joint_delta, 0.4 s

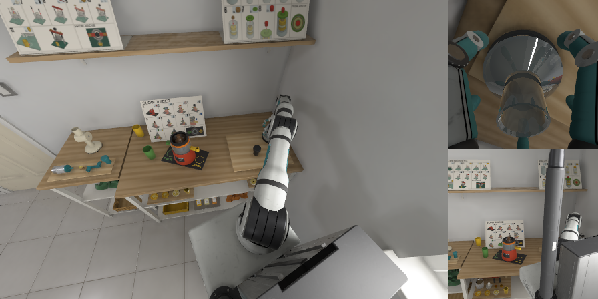R joints 46 77 36 0 68 -101, 576 -533 843, 0 1 -100, 58 82 1, 137, tips 0 -77 147, 72 -24 147, 44 61 147, -45 62 147, -72 -23 148. Torso joints 707. Base. Camera 11 149 1647, 56 -28 -78, -45 -89 0

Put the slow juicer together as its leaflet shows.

R501542472500485500503t500499500i502499499m502502499r499501500l499500500
